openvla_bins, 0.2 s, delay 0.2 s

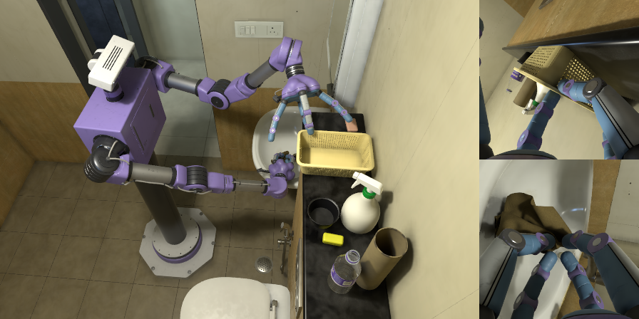R 235 -2 1914, 22 -50 84, 71 -50 -48, 19, tips 0 -22 179, 20 0 181, -1 17 179, -18 0 178. L 227 -96 1184, 23 97 -10, 12 7 99, 3, tips 0 11 179, 127 0 171, 0 -12 179, -127 0 171. Camera 2383, -6 -59 -81

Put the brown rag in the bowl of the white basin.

128 125 127 131 129 127 52 128 129 128 126 128 129 127 126 128 128 128 128 128 128 128 128 128 128 0 128 128 128 128 128 128 128 128 128 128 128 128
